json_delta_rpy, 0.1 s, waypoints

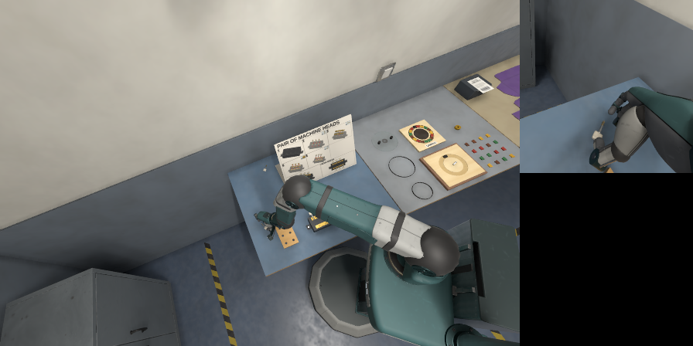R 576 -96 19, 9 18 -98, 88 -47 0, 33, tips 15 14 110, 16 80 110, 7 44 74. Base. Camera 337 203 1205, 25 -43 -87, -95 -29 -13

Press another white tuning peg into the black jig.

{"arm": {"position": {"x": -0.2, "y": -0.2, "z": -0.1}, "rotation": {"roll": -0.4, "pitch": 0.7, "yaw": 0.6}, "grip": 0.35, "thumb": {"thumb_x": 0.0, "thumb_y": -0.4, "thumb_z": -0.8}, "index": {"index_x": 0.0, "index_y": 0.8, "index_z": 0.1}, "middle": {"middle_x": 0.0, "middle_y": 0.0, "middle_z": 0.2}}, "base": {"forward": 0.1, "left": 0.0, "turn_left": 0.0}}
